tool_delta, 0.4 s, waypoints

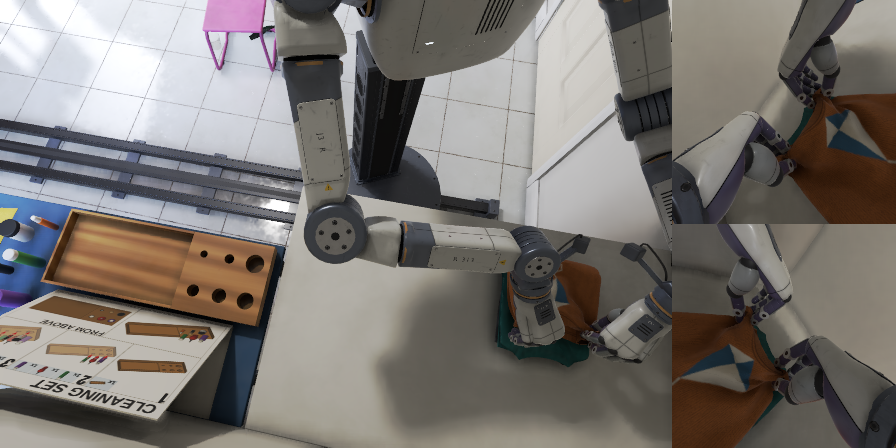R 366 810 42, 3 100 -8, 41 -9 -91, 0, tips 20 39 124, 31 56 126, 4 48 126, -12 46 122, -28 49 109. L 483 809 23, -6 100 -7, 67 9 74, 1, tips 16 -32 124, 21 -49 125, 2 -47 126, -13 -47 122, -28 -49 109. Base. Camera 893, -2 95 30, 100 2 0

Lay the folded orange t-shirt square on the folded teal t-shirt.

R495503517500500500501t500535482i489481491m502490493l500500500 L497495518501500498499t503465484i497521489m503510494r500499500l500500500 B500500500
